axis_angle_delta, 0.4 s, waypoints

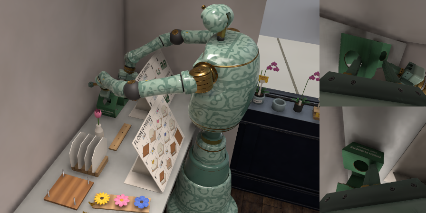R 577 -7 77, 8 33 -94, -80 -55 -25, 0. L 602 117 116, 18 -55 -82, 8 -82 57, 58. Base. Camera -339 1595 1303, 31 -74 -59, -91 -42 4

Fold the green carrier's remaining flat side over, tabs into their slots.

right position: -0.1 0.2 -0.8; rotation: 0.25 0.94 0.23 0.4
left position: 0.1 -0.7 -2.4; rotation: 0.99 0.12 -0.01 2.5; gripper: 3.4
base: 0.0 0.0 0.0
